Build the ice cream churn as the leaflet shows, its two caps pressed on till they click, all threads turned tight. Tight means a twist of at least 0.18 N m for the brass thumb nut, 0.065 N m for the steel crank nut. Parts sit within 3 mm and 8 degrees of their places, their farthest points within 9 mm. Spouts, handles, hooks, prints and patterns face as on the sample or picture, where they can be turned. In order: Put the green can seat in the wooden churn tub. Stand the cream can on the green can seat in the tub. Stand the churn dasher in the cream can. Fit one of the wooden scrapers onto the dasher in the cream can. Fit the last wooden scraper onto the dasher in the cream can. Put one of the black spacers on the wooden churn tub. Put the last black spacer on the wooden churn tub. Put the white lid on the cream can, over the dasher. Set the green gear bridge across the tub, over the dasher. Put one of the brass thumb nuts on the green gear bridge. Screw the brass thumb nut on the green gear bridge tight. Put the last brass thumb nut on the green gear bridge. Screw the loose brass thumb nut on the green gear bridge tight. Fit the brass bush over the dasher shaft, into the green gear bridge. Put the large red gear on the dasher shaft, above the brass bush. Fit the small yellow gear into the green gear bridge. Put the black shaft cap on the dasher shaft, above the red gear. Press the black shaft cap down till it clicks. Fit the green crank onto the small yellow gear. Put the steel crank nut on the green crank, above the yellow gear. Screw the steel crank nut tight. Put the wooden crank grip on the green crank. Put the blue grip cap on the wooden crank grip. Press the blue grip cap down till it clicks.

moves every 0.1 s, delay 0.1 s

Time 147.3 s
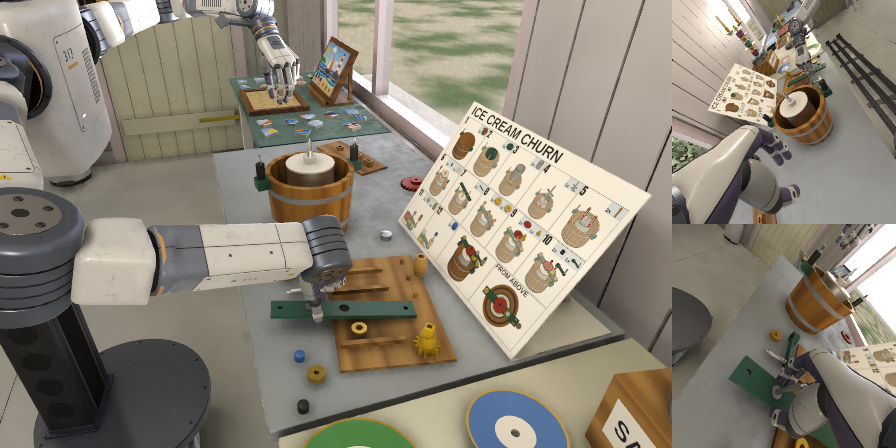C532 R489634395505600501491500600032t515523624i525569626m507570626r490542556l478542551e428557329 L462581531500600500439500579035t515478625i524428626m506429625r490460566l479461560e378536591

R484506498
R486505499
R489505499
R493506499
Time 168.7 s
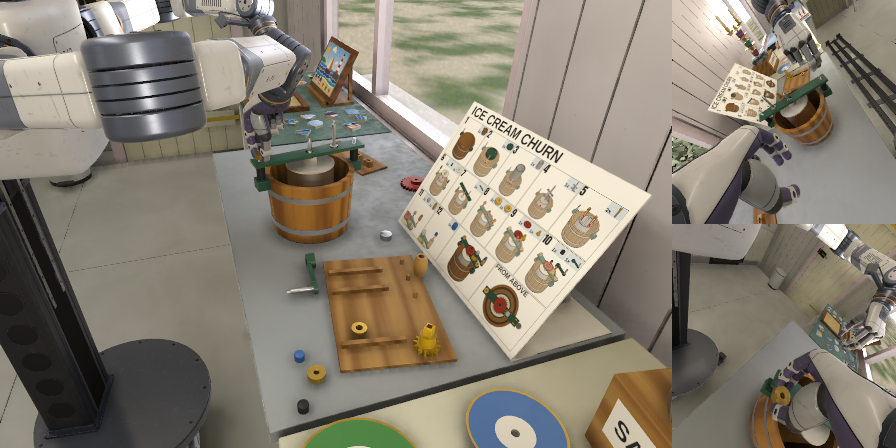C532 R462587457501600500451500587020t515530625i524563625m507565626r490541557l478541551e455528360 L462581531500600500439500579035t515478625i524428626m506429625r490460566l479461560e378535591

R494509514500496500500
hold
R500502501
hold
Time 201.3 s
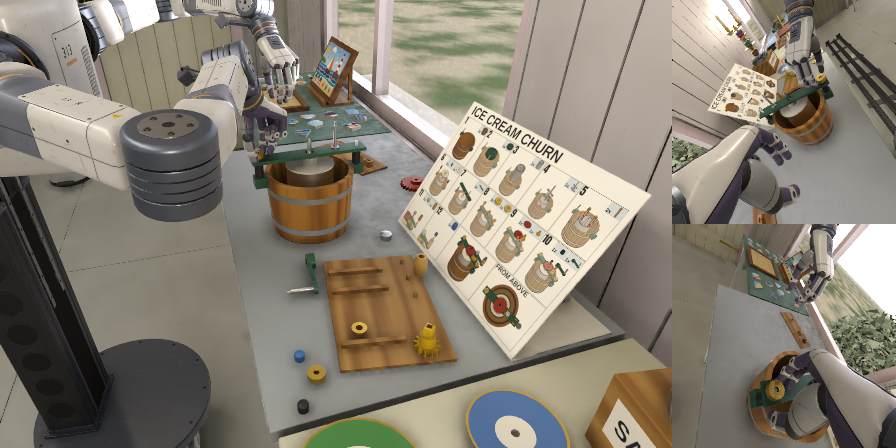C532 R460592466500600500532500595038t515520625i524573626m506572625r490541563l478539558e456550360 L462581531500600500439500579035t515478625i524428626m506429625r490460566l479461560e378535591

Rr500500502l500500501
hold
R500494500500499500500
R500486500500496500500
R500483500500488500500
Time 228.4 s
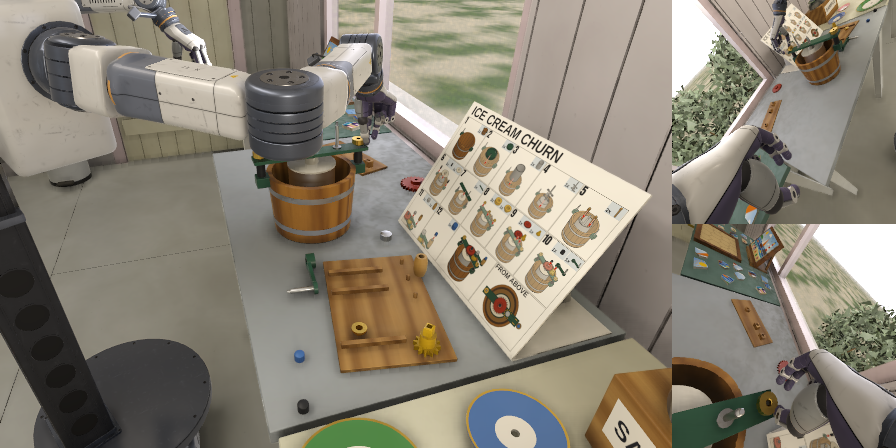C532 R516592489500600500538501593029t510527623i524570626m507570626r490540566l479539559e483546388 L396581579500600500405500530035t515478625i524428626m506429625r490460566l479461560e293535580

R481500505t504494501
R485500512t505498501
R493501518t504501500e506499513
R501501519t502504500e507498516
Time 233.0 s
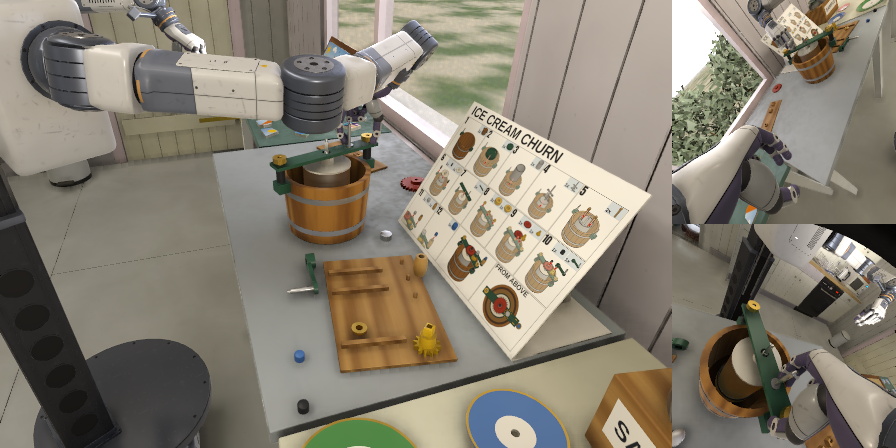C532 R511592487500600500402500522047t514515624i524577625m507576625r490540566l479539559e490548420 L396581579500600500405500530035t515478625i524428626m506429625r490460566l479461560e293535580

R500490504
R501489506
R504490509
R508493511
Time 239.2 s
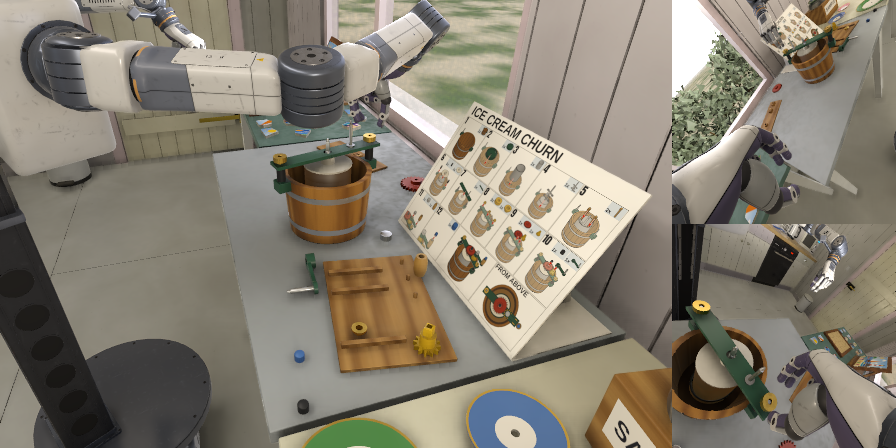C532 R517583491500600501414499551041t514519625i523574625m507575625r490540566l479539559e490545421 L396581579500600500405500530035t515478625i524428626m506429625r490460566l479461560e293535580

R500506500499470499500
R500508500499479500500
R500509500500488500500
hold
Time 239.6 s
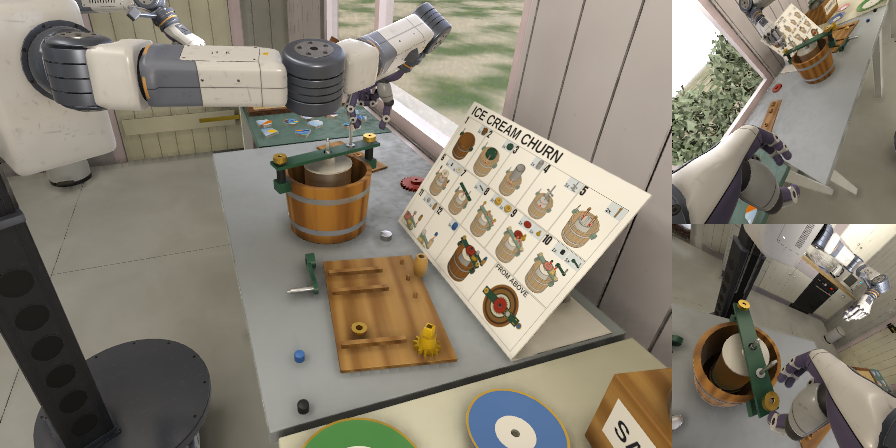C532 R517585491500600500403500524041t514519625i523574625m507575625r490540566l479539559e490545429 L396581579500600500405500530035t515478625i524428626m506429625r490460566l479461560e293535580

hold
hold
hold
R500503500
R501507500
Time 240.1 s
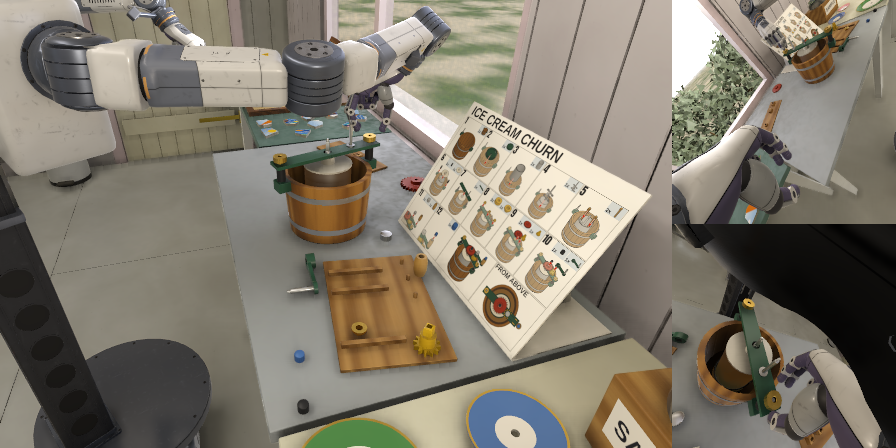C532 R518587491500600500402500522041t514519625i523574625m507575625r490540566l479539559e490545430 L396581579500600500405500530035t515478625i524428626m506429625r490460566l479461560e293535580

R501513500
R501517500
R500514500
Re501499500
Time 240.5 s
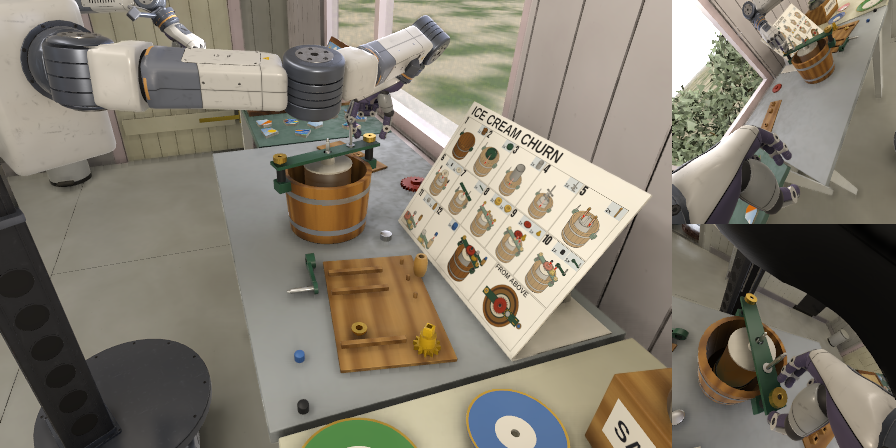C532 R518592491500600500402500522041t514519625i523574625m507575625r490540566l479539559e490548430 L396581579500600500405500530035t515478625i524428626m506429625r490460566l479461560e293535580

hold
hold
hold
Rt501513500i500489500m500488500
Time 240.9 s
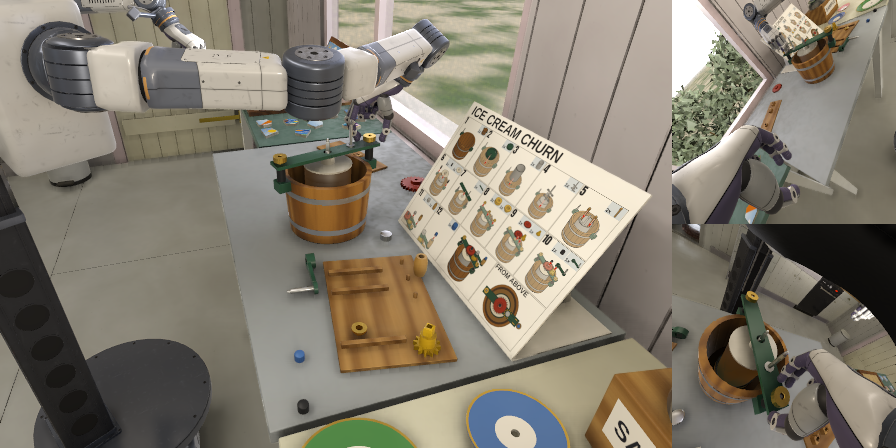C532 R518592491500600500402500522041t514519625i523574625m507575625r490540566l479539559e490547430 L396581579500600500405500530035t515478625i524428626m506429625r490460566l479461560e293535580

hold
Rt500513500i500488500m500488500
Rt500503499i500499500m500499499r500500499
Rt501516494i499495498m499493496r500501498l500501498
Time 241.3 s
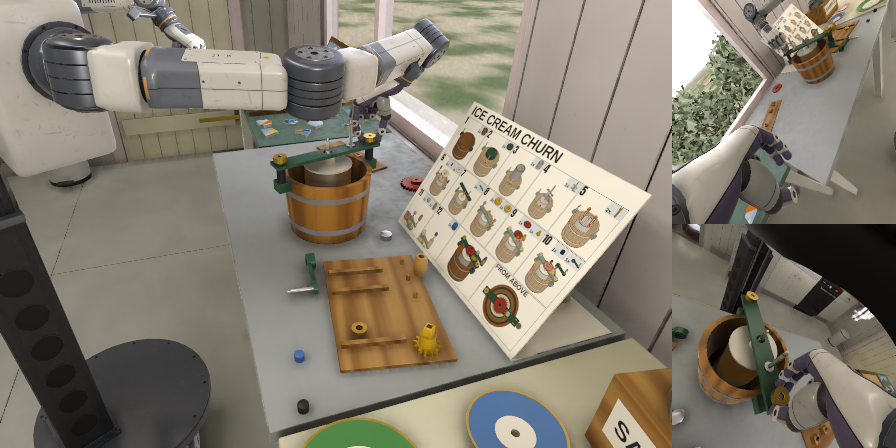C532 R518592491500600500402500522022t515528625i524564626m507565626r490540566l479539559e490547430 L396581579500600500405500530035t515478625i524428626m506429625r490460566l479461560e293535580

Rt503528488i498490495m499488493r500500497l500500497
Rt502523491i499491496m499489495r500500497l501500497
Rt502523492i499489497m499487495r500500497l501501498
R499499500500512500500r500500497l501501498
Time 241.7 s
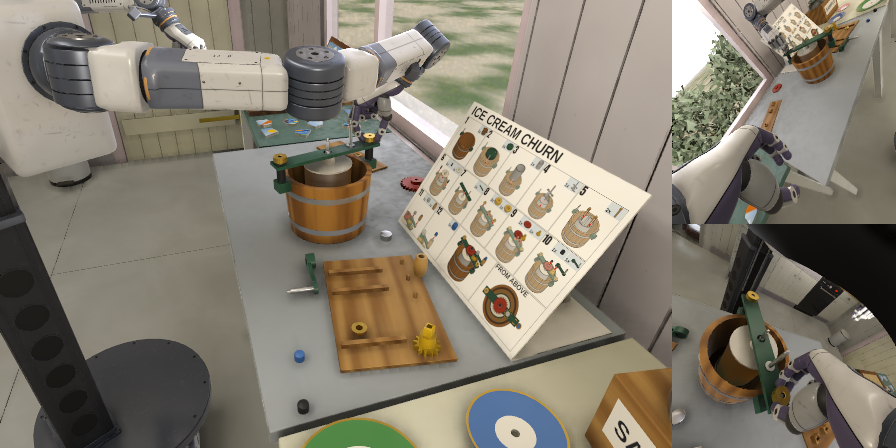C532 R518593491500600500402500522019t515531624i524563624m506565625r490540563l479540556e490547430 L396581579500600500405500530035t515478625i524428626m506429625r490460566l479461560e293535580

R499499500500534500500r500500497l500500498
R500499500500554500500t502525491m500487495r500500497l500500498
R500499500500563500500t505528489i497489496m500484494r500501497l500500498e495502433
R500499501501552500500t510531487i497488495m500482492r500501497l500501498
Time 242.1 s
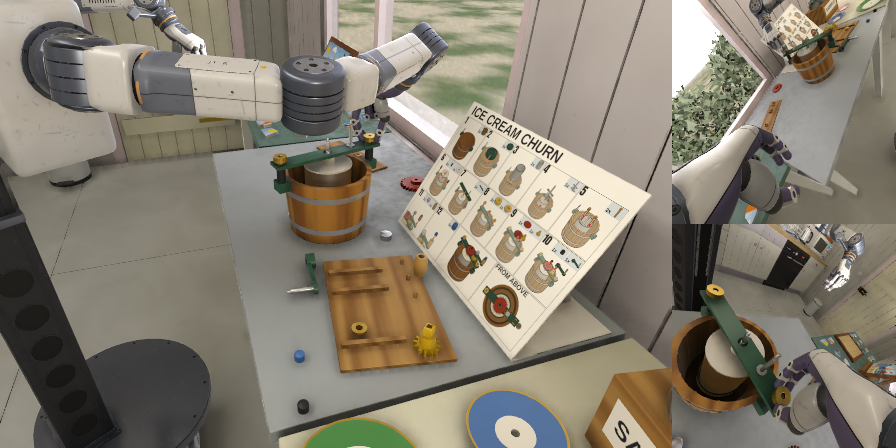C532 R518593491500600499422501563018t509531623i525561625m506566625r490540560l479540554e490549419 L396581579500600500405500530035t515478625i524428626m506429625r490460566l479461560e293535580

R500499502501530500500t515532486i497488495m499480491l500501498
Rt519531487r500501498
Rt522532486l500501499
hold
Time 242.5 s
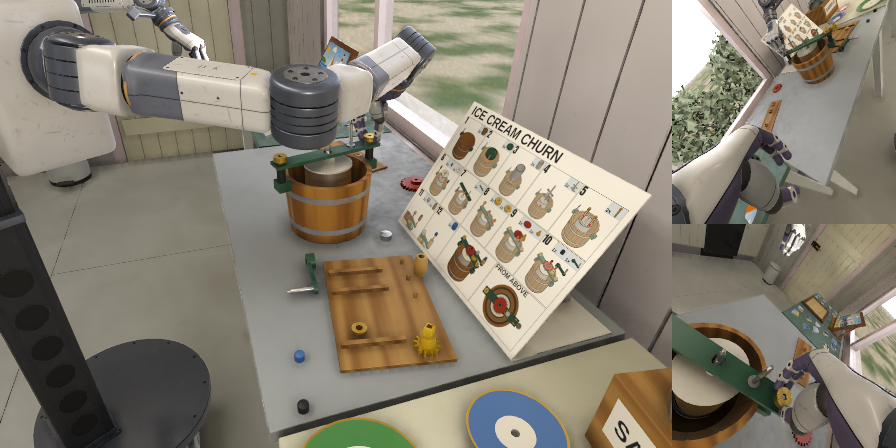C532 R517593491499600499449500586015t503532622i525559624m508566625r490541557l478541551e488549405 L396581579500600500405500530035t515478625i524428626m506429625r490460566l479461560e293535580

Rt517525491i497492497m498485494r500501500
Rt507509498i499497499m499494498
Rt500499500i500501500m500501500r500499500l500499500
R502499501t500497500i500503500m500503500r500499500
Rt500496500i500505500m500505500
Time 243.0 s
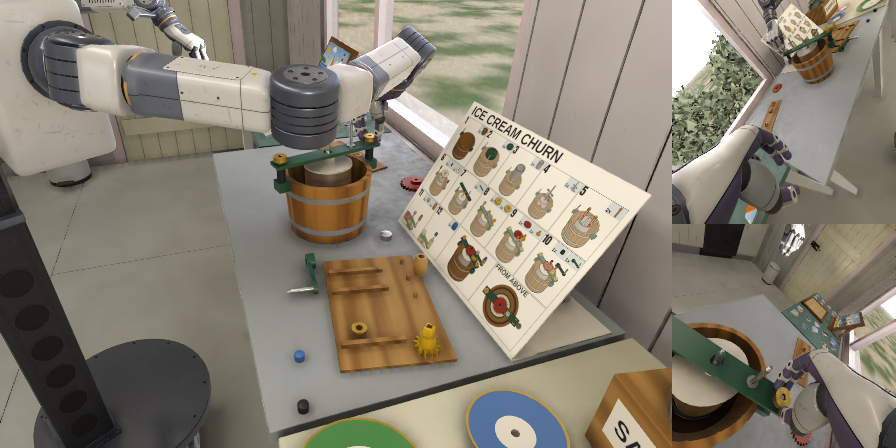C532 R517592491500600500450500586020t502530622i525562624m508567625r490541557l478541551e488548405 L396581579500600500405500530035t515478625i524428626m506429625r490460566l479461560e293535580

Rt506490501i500510501m499507500r500499504l501499504
Rt509492502i499510501m499503500l501499503
Rt509496502i499505501r500500507l501499506
Rt506500501m499499500
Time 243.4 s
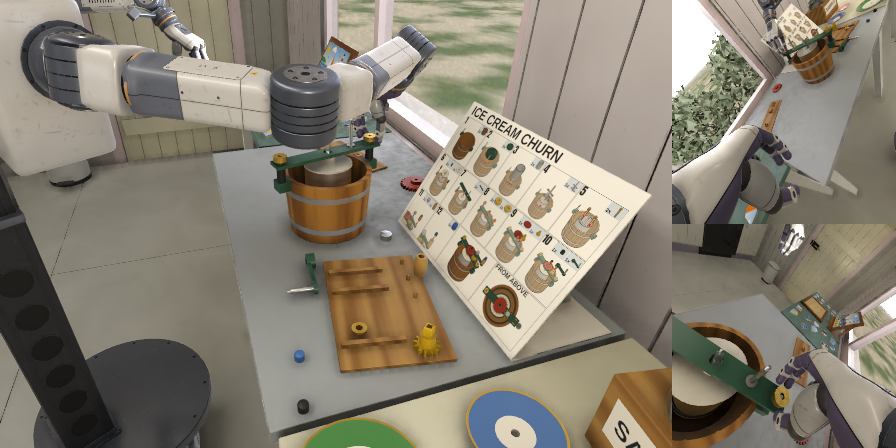C532 R518592491500600500450500587036t511521624i524572625m507572625r490540561l479540555e488548405 L396581579500600500405500530035t515478625i524428626m506429625r490460566l479461560e293535580

Rt504501500l500499504
R500500500r500500502l500500502
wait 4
R501500500t501507499i499497499m500496499
Rt501504500i500495500m500495500r500500501
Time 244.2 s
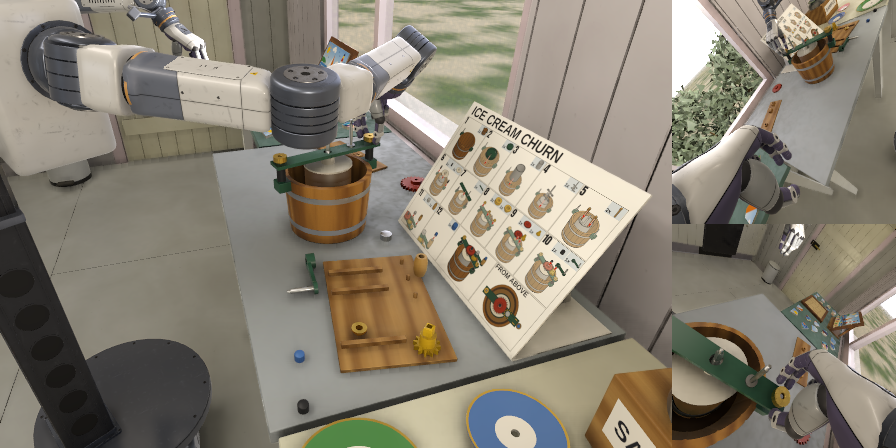C532 R518592491500600500450500587034t514523624i524571625m506571625r490540565l479539559e488548405 L396581579500600500405500530035t515478625i524428626m506429625r490460566l479461560e293535580

Rt500511500i500489500m500488500
Rt500509501i500490501m500489501
Rt500505498i499499499m500498498r500500499
Rt502518493i498495497m499493495r500500497l500500498
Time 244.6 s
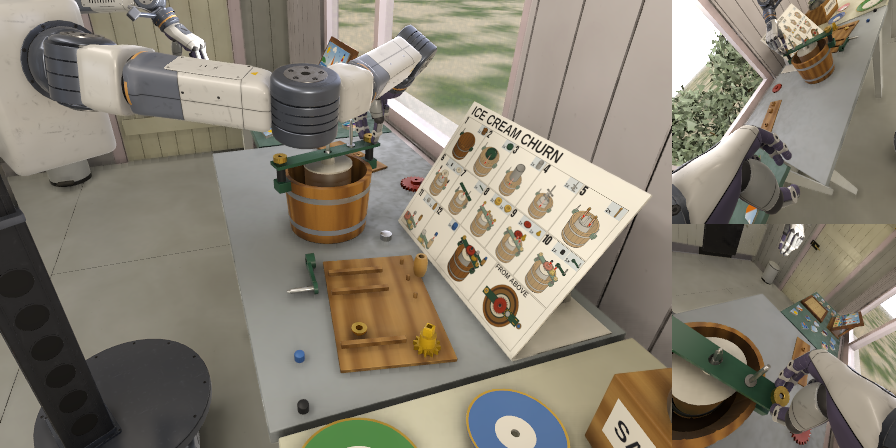C532 R518592491500600500450500586021t515528625i524563626m507565627r490540566l479539559e488548405 L396581579500600500405500530035t515478625i524428626m506429625r490460566l479461560e293535580

Rt504531485i498489494m499487491
R500500500501500500500t504531486i498486495m499484493r500500497l501500497
R500499501501503500500t503531486i498483494m499481492r500500497
R500499501500518500500l501501498
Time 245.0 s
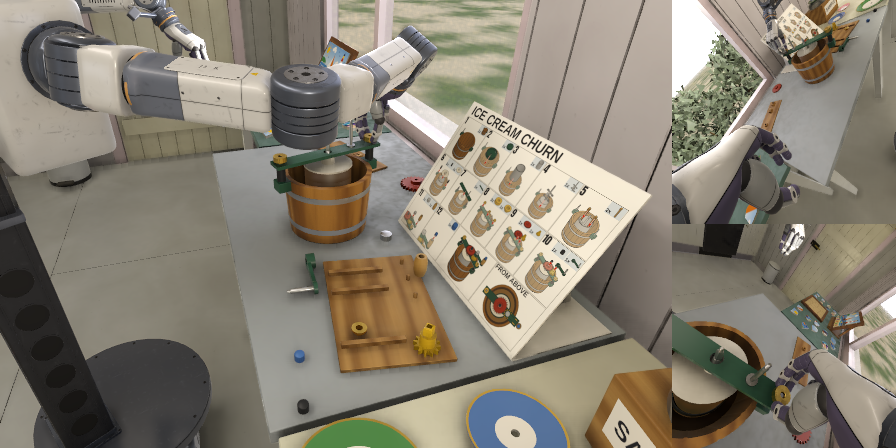C532 R518593491500600500450500587018t516532623i523564624m506566625r491540563l479539556e488549405 L396581579500600500405500530035t515478625i524428626m506429625r490460566l479461560e293535580

R500499501500534500500r500500497l500501498
R500499501500546499500t504532486i498485495l500500498e491492466
R500499501501546499500t507532486i497486495r499500497l500500498
R502499501501532500500
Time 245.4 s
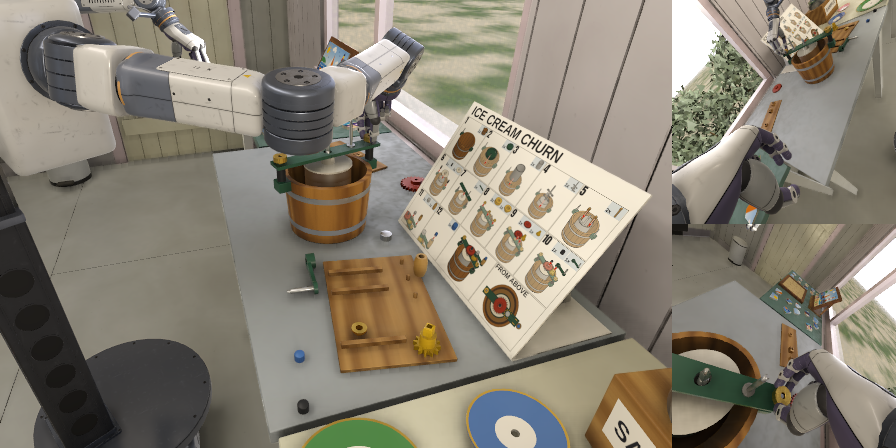C532 R517593491500600499490501599017t508532623i525561624m506566625r491540559l479540554e485546394 L396581579500600500405500530035t515478625i524428626m506429625r490460566l479461560e293535580

R503499501t514532486i497489496r500501498l500501498
Rt518532486m500480491
hold
Rt520532486r499501499l500501499
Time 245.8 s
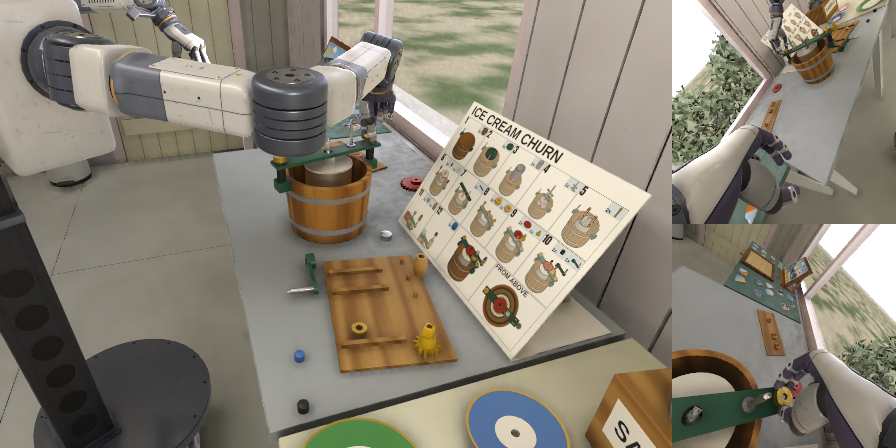C532 R517593491499600500509500600016t505532622i525559624m507566625r490541557l479541552e485546392 L396581579500600500405500530035t515478625i524428626m506429625r490460566l479461560e293535580

Rt510517495i498495498m498489496r500501500
Rt499500500i499500500m499500500r500499500l500500501
Rt499498500i500502500m499502500r500499501l500499501
Rt500496500i500504500m499504500
Rt504492500i500509500m499506499r500500502l500500501
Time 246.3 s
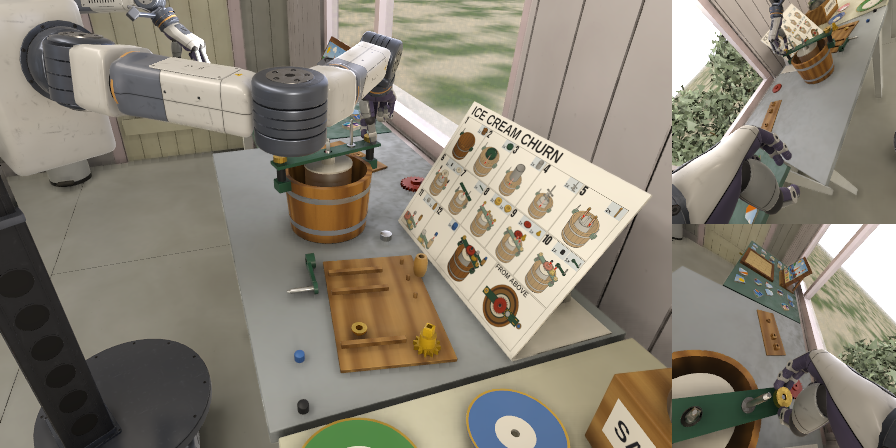C532 R517592491500600500510500600022t504529623i525562624m507569625r490540558l478541552e485546392 L396581579500600500405500530035t515478625i524428626m506429625r490460566l479461560e293535580

Rt509492501i499510501m499504500l500500503
Rt508495501m500501500r500501504
Rt506499501i499503501m500498500r500500504l500500503
hold
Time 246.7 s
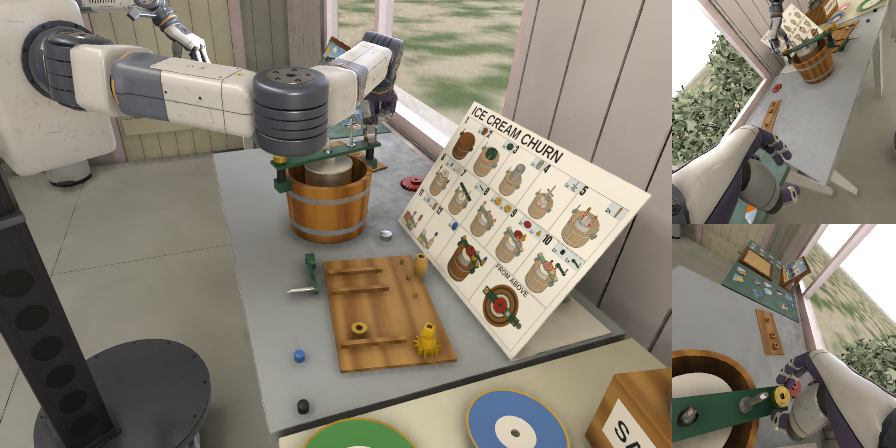C532 R518592491500600500510500599035t513522624i524571625m506572625r490541562l478541555e485546392 L396581579500600500405500530035t515478625i524428626m506429625r490460566l479461560e293535580

Rm500499500r500500502l501498503
Rt501500500r500500503l501499503
Rr500500502l501499503
Rr500500502
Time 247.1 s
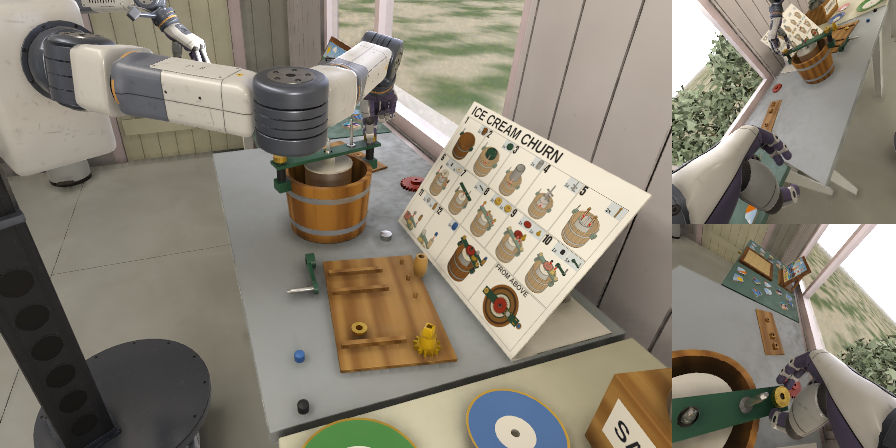C532 R518592491500600500510500599034t514522624i524571625m506571625r490540565l479539559e485546393 L396581579500600500405500530035t515478625i524428626m506429625r490460566l479461560e293535580

R500498500m500501500
R500488500500501500500
R500476497500502500500
R498471482500506500500
R497476464500510500500
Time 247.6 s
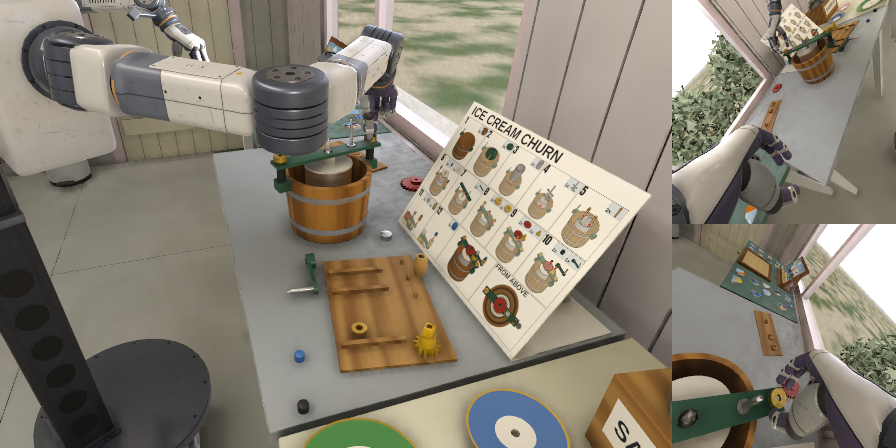C532 R518587491500600500512500599035t514522624i524571625m506572625r490540566l479539560e484544391 L396581579500600500405500530035t515478625i524428626m506429625r490460566l479461560e293535580

R495492445500513500500
R495507435500514500500
R494519430500515500500
R494522430500515500500
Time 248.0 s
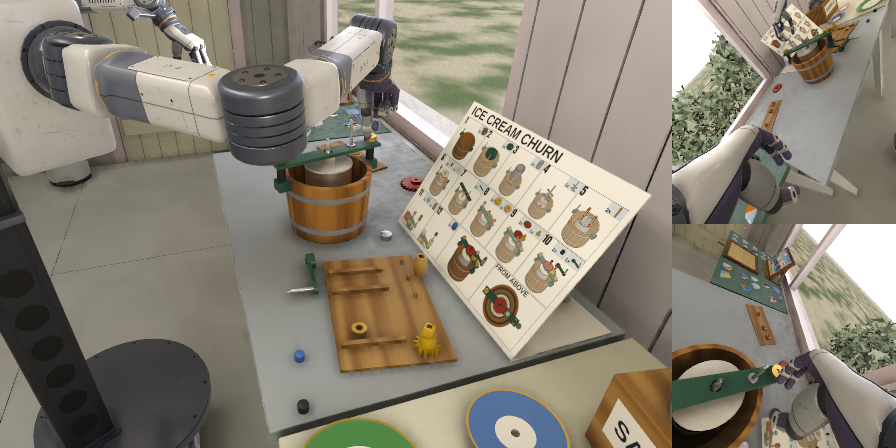C532 R516585470500600500528500596035t514522624i524571625m506572625r490540566l479539560e472542371 L396581579500600500405500530035t515478625i524428626m506429625r490460566l479461560e293535580

R493523431499515500500e454491449
R494523431499515501500e453492457
R494523431500515501500
R495523431500515500500
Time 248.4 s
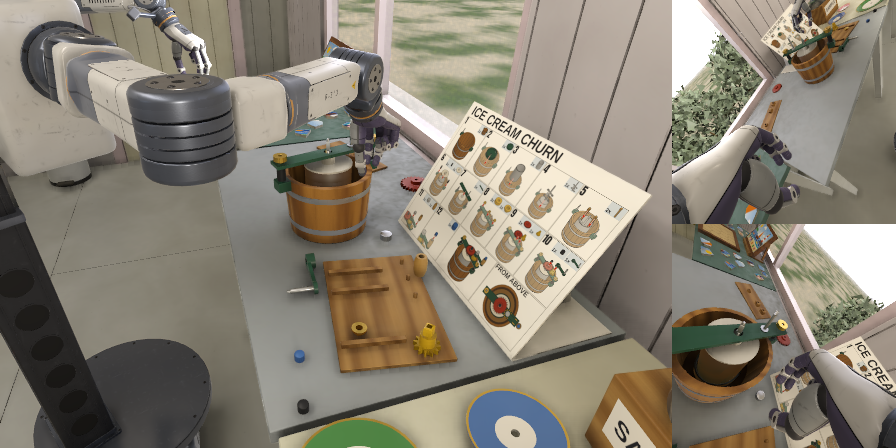C532 R513593444500600500547500588035t514522624i524571625m506572625r490540566l479539560e454538353 L396581579500600500405500530035t515478625i524428626m506429625r490460566l479461560e293535580

R494523430500515500500
R494523430500516500500
R494524431500516500500e455493481
R494526432499515500500e459497485
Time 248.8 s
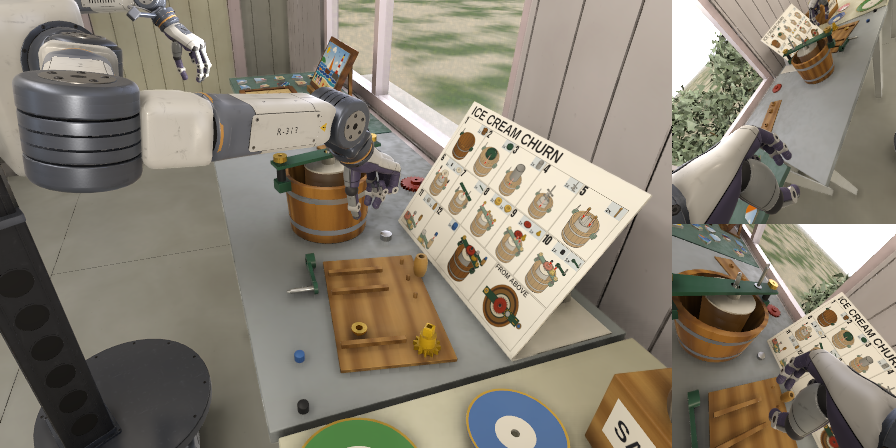C532 R511602418500600501564499577035t514522624i524571625m506572625r490540566l479539560e436534344 L396581579500600500405500530035t515478625i524428626m506429625r490460566l479461560e293535580

R495531434499515500500e466500489
R496536439500515500500
R496542452500514500500
R497545465500512500500
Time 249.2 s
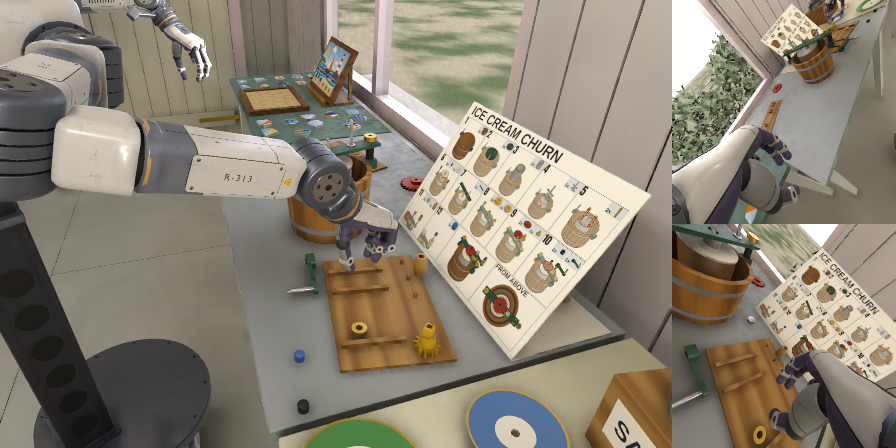C532 R509614394500600501578499563035t514522624i524571625m506572625r490540566l479539560e425534340 L396581579500600500405500530035t515478625i524428626m506429625r490460566l479461560e293535580

R499540481499509500500
R500532491499506500500
R500518498
R500507500
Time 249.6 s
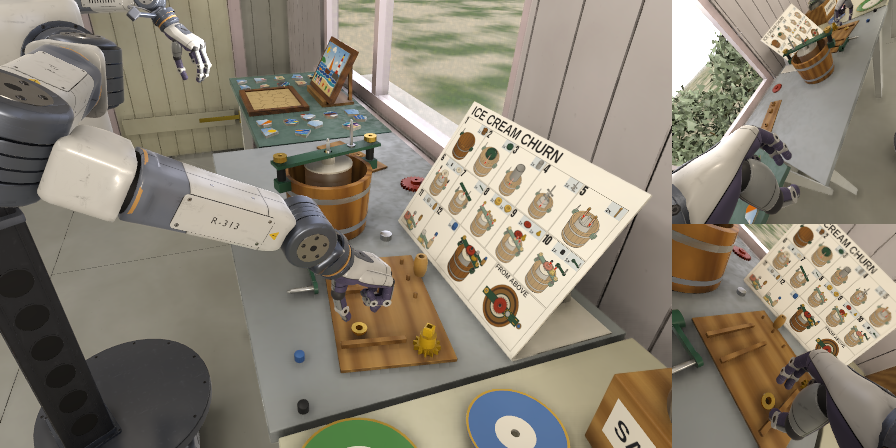C532 R508628387500600500584500554035t514522624i524571625m506572625r490540566l479539560e429534341 L396581579500600500405500530035t515478625i524428626m506429625r490460566l479461560e293535580

hold
hold
hold
hold
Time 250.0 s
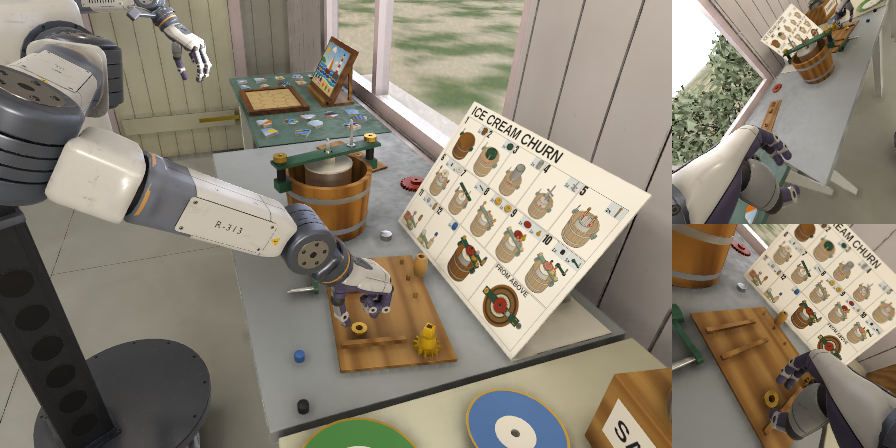C532 R508629387500600500584500554035t514522624i524571625m506572625r490540566l479539560e429534341 L396581579500600500405500530035t515478625i524428626m506429625r490460566l479461560e293535580

hold
R500501500
hold
hold
hold
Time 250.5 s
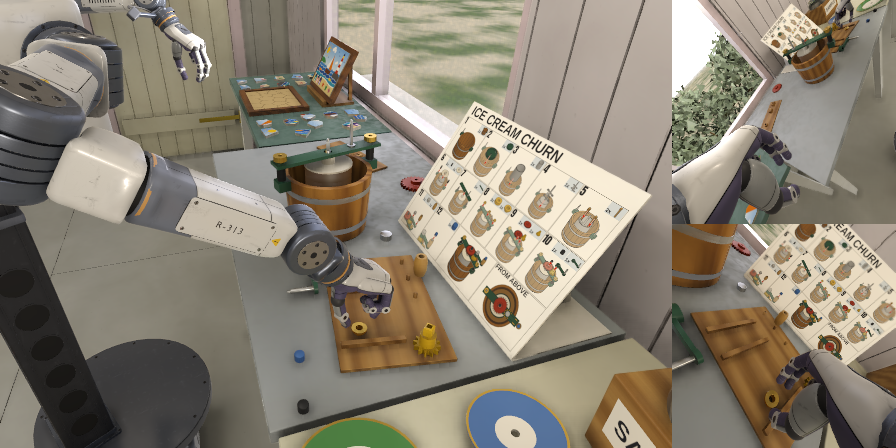C532 R508629387500600500584500554035t514522624i524571625m506572625r490540566l479539560e429534342 L396581579500600500405500530035t515478625i524428626m506429625r490460566l479461560e293535580

R501503501
R501507502e502506500
R501512501e505507501
R501515501t501504500i500495500m500495500
R500515500
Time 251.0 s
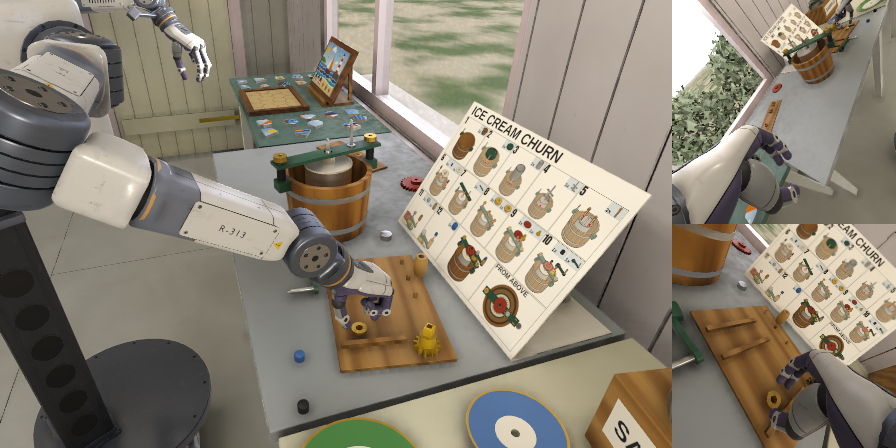C532 R509632387500600500584500554034t514522624i524571625m506572625r490540566l479539560e431536342 L396581579500600500405500530035t515478625i524428626m506429625r490460566l479461560e293535580

R500513500i500495500m500495500
R500508500t500503500i500495500m500495500
Ri500495500m500495500
Rt500503500i500495500m500495500
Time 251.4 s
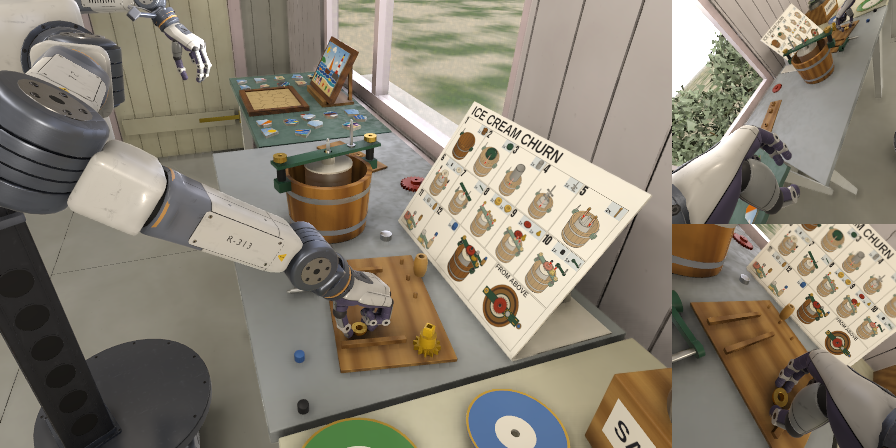C532 R509636387500600500584500554023t515527624i524564625m506565625r490540566l479539560e433537343 L396581579500600500405500530035t515478625i524428626m506429625r490460566l479461560e293535580

Rt500498500i500495500m500500499
Rt500501500i499499500m500499500
R499495499t500506499i499498499m500497499r500500499l500500499
R499486500t501512498i499497499m500495499r500500497l500500497
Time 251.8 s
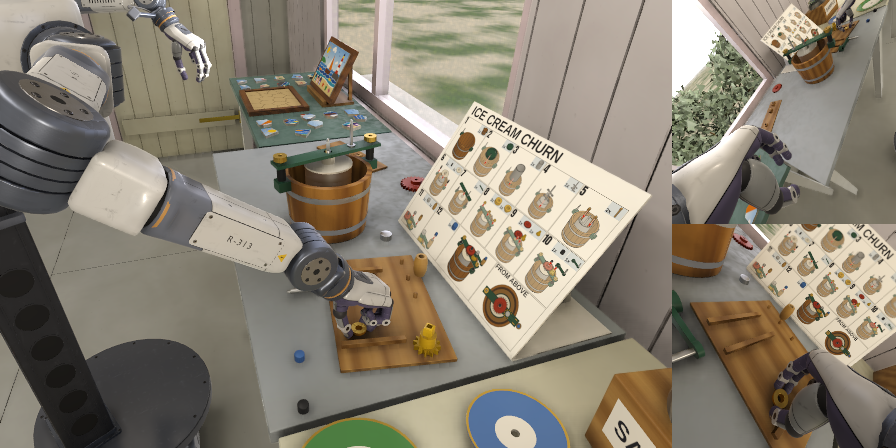C532 R509636387500600500584500554023t515525624i524561626m506564625r490540566l479539560e433537343 L396581579500600500405500530035t515478625i524428626m506429625r490460566l479461560e293535580

R500473504500499500500i499496498
R499461510500497500500t501507498i499497499r500500497l501500497
R497453522500496500500t500506498r500500497l501501498e486490497
R494450537501496500500l501501498e490490498
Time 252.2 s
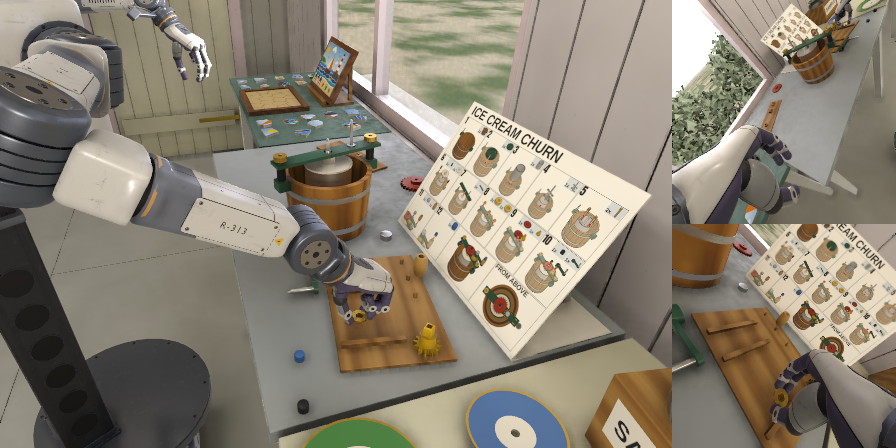C532 R508625389500600500583500556020t515527624i523562625m507563626r490540562l479539556e428533341 L396581579500600500405500530035t515478625i524428626m506429625r490460566l479461560e293535580

R492453551501496501500r500500497l500500498e501493501
R491459560500495501500e511496503
R490465565500495500500t500508498i500496499r500501497l500500498e520502506
R489469568500495500500t500509498m499495498l500501498e528507509
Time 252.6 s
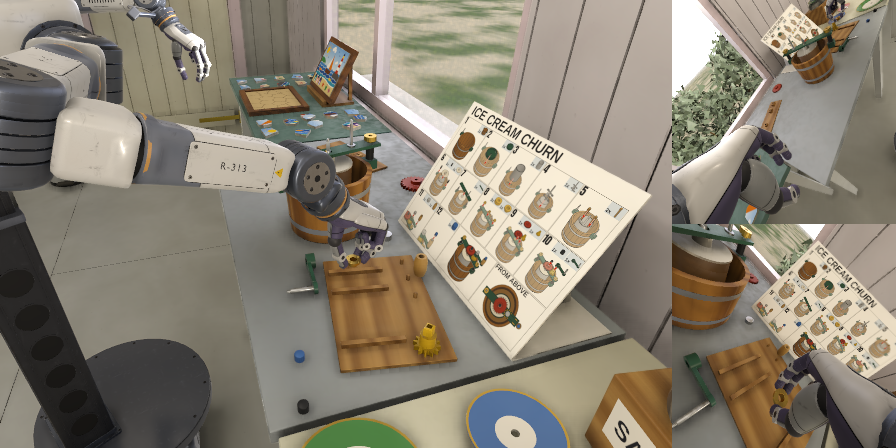C532 R505608408500600500580500560020t515527624i523562625m507563626r491540559l479540554e430532342 L396582579500600500405500530035t515478625i524428626m506429625r490460566l479461560e293536580

R489470568500495500500t500510498
R489471569500494500500i499495499r499501499l500501499
R490471569500495500500t500511498m500494498r499501499l500501499
R489471569501495500500i499494498m500493497
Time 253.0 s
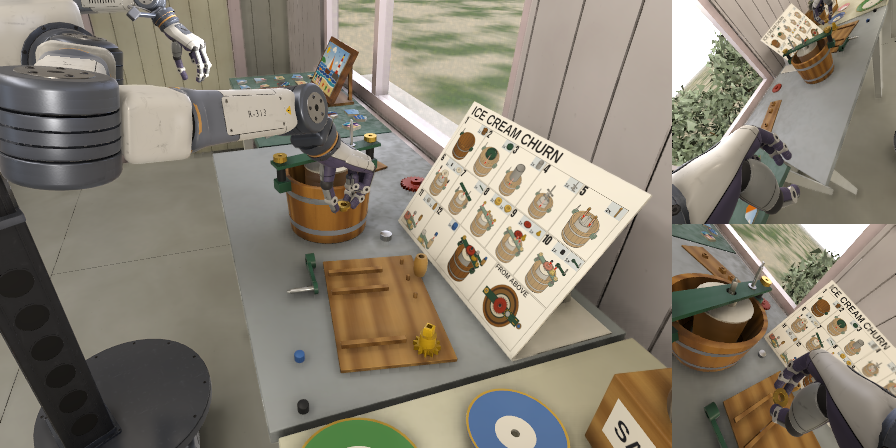C532 R502598431500600499576500565020t515528624i524562625m506563625r490541557l479541552e441534346 L396581579500600500405500530035t515478625i524428626m506429625r490460566l479461560e293536580

R489471569501495500500
R489472568500495500500
R490474566500495500500
R491477560500495500500
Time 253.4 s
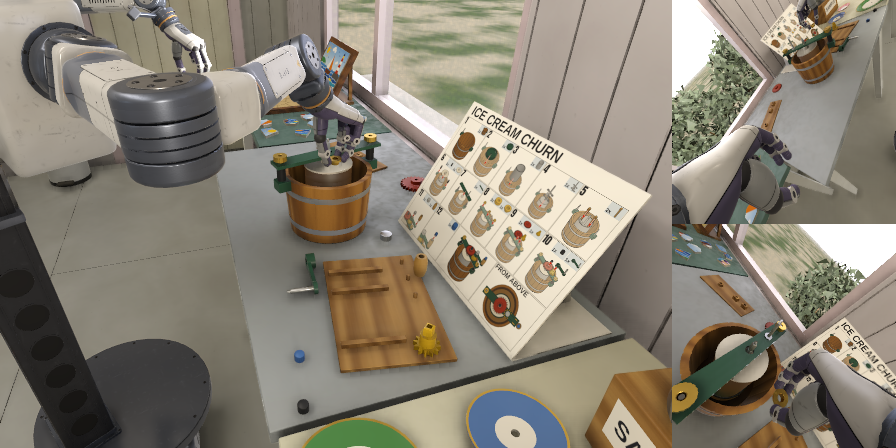C532 R497586460500600500571500570019t515527624i524561625m506562625r490542557l478542551e466541364 L396581579500600500405500530035t515478625i524428626m506429625r490460566l479461560e293536580

R493486548e535506542
R494500533500497500500e523503530
R497508518e512500516
R498507507
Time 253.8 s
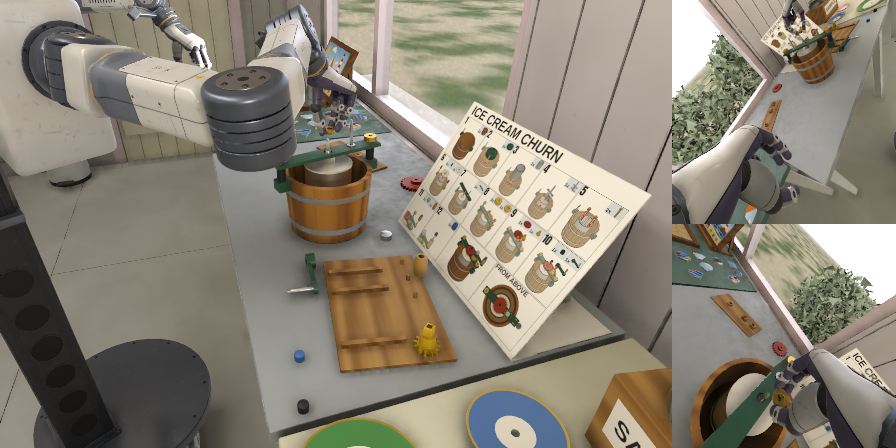C532 R495583477500600499568500574019t515527624i524561625m506562625r490542557l478542551e477542376 L396581579500600500405500530035t515478625i524428626m506429625r490460566l479461560e293535580

hold
hold
Rt500512497i499496499m500495498r500501499
hold
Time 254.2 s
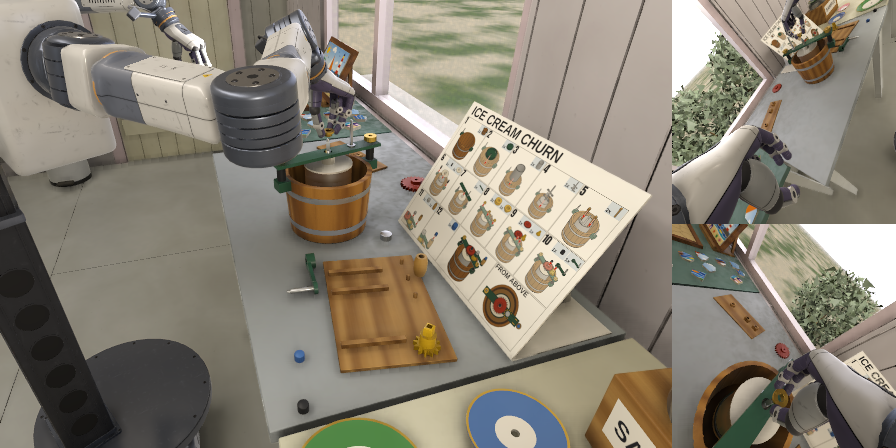C532 R495584478500600500567500574019t515527624i524561625m506562625r490542556l478542551e477542377 L396581579500600500405500530035t515478625i524428626m506429625r490460566l479461560e293535580

R501501499
R501502499500500501500
R501505499
R500508500
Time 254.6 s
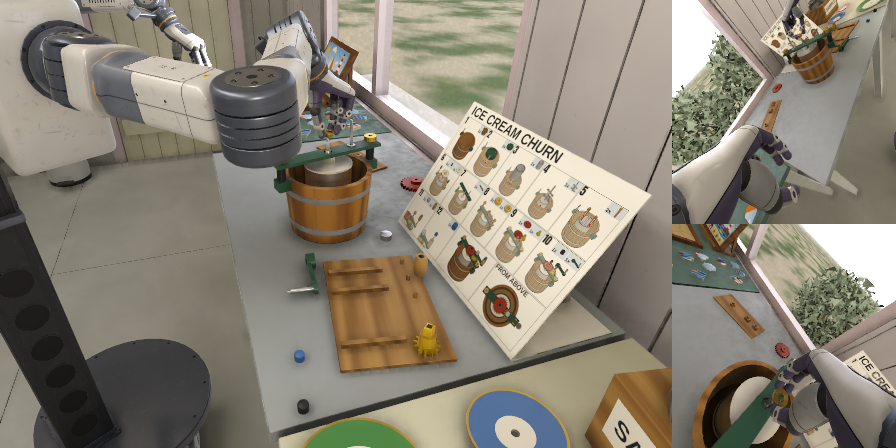C532 R495584478499600500567500574019t515528624i524561625m506562625r490543556l478542551e477542376 L396581579500600500405500530035t515478625i524428626m506429625r490460566l479461560e293535580

R500510500
R500510500
hold
R499503500
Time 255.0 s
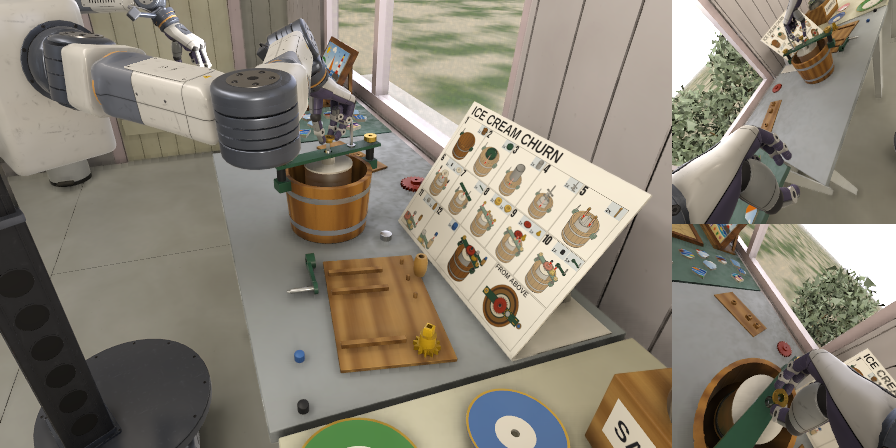C532 R495588478499600500567501574019t515528624i524561625m506562625r490543556l478542551e476543376 L396581579500600500405500530035t515478625i524428626m506429625r490460566l479461560e293535580

hold
R500500500
hold
R500501500
R499503500
R499505500
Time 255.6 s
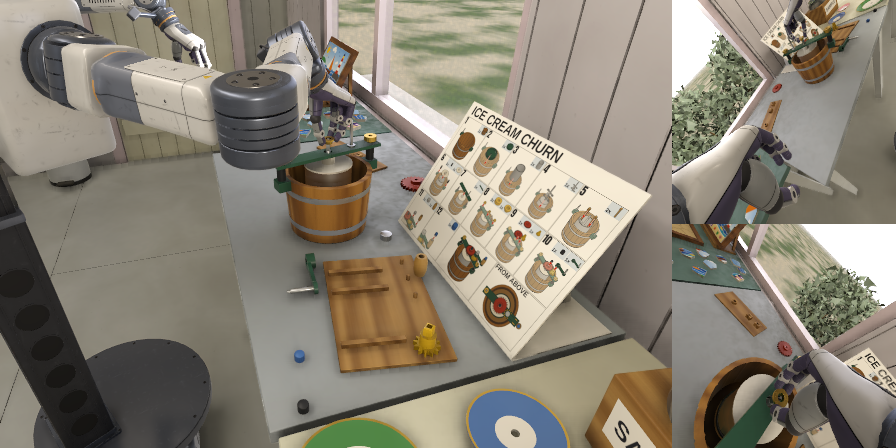C532 R495588478499600500567501574019t515528624i524561625m506562625r490543556l478542551e476543376 L396581579500600500405500530035t515478625i524428626m506429625r490460566l479461560e293535580

R500506500
R500507500
R500508500
R500507500
